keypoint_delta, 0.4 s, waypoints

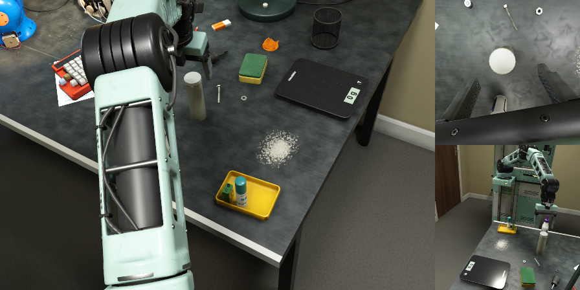R -123 703 798, 6 98 19, 96 -1 -28, 84. Camera 885, -6 78 63, 100 8 0

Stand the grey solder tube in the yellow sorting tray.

R495501513498500502499501505
